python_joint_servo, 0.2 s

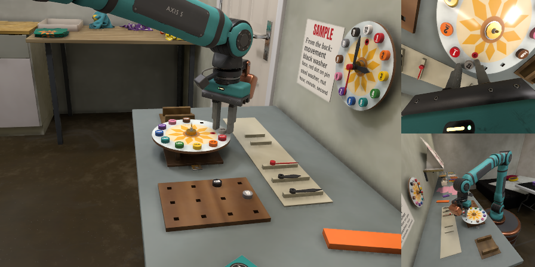R joints -23 2 107 0 70 -15, 613 235 68, 1 1 -100, -61 79 0, 30. Base. Camera 288 -531 414, 30 86 -41, 95 -31 5
arm.servo_j([-0.400, 0.028, 1.872, 0.005, 1.229, -0.263])
arm.gripper.move(0.030)
base.move(0.000, 0.000, 0.000)

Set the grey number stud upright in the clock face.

arm.servo_j([-0.347, -0.006, 1.883, 0.006, 1.252, -0.317])
